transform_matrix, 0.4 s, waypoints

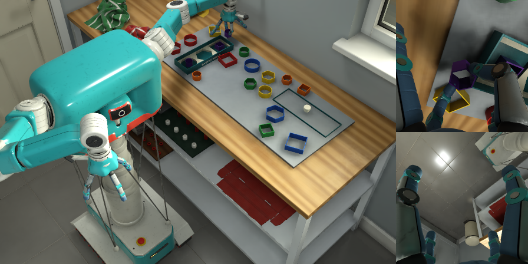R 430 -241 387, 0 0 -100, 0 100 0, 126, tips 0 -73 123, 72 0 123, 0 72 123, -72 0 123. L -140 816 71, 0 0 -100, 90 -43 0, 29, tips 0 22 122, 89 0 114, 0 -21 122, -86 0 117. Base. Camera 1184 -561 1459, -50 44 -75, 67 74 -2
right matrix: -1.000 0.000 0.003 0.430 0.000 1.000 0.002 -0.241 -0.003 0.002 -1.000 0.387; gripper: 0.126; thumb: 0.000 -0.073 0.123; index: 0.072 0.000 0.123; middle: 0.000 0.072 0.123; ring: -0.072 0.000 0.123
left matrix: 0.433 0.901 -0.003 -0.140 0.901 -0.433 -0.002 0.816 -0.003 -0.002 -1.000 0.071; gripper: 0.029; thumb: 0.000 0.022 0.122; index: 0.089 0.000 0.114; middle: 0.000 -0.021 0.122; ring: -0.086 0.000 0.117
base: 0.000 0.000 0.000

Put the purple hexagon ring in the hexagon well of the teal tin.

right matrix: -1.000 0.000 0.003 0.431 0.000 1.000 0.002 -0.241 -0.003 0.002 -1.000 0.387
left matrix: 0.178 0.984 -0.005 -0.138 0.984 -0.178 -0.002 0.784 -0.003 -0.004 -1.000 0.087; gripper: 0.014; thumb: 0.000 0.013 0.120; index: 0.081 0.000 0.119; middle: 0.000 -0.010 0.117; ring: -0.085 0.000 0.117
